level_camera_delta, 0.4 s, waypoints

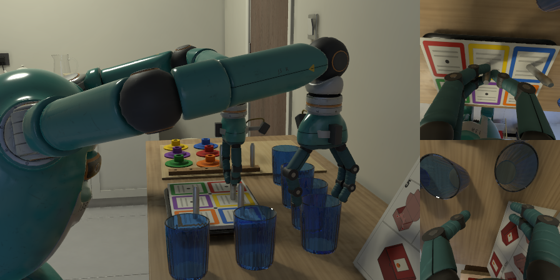R 186 297 851, -1 100 3, 93 0 37, 70, tips 0 -44 145, 12 43 146, -12 43 146. L 49 352 1130, 0 100 3, 13 3 -99, 0, tips 0 8 144, 12 -7 144, -12 -9 145. Base. Camera 436, 0 22 97, 100 1 0

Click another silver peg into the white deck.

R501500500500500500499t500500500i500500500m500500501 L498510501500500501501t500492497i500505499m500505499 B500500500
